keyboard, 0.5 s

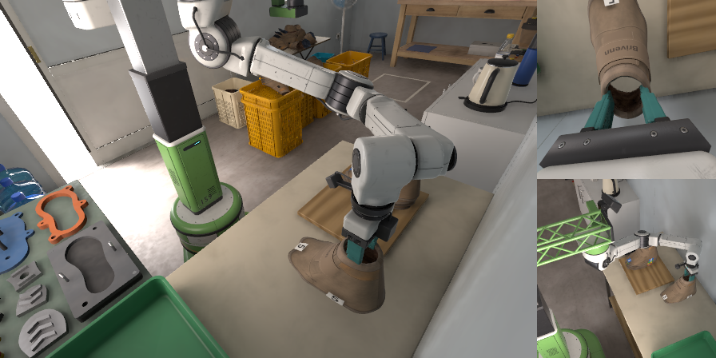R 146 479 334, 0 100 0, 70 0 71, 46. Base. Camera 701, -6 63 77, 100 9 0

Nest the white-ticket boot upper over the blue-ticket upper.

> d59 r47 w89 z6
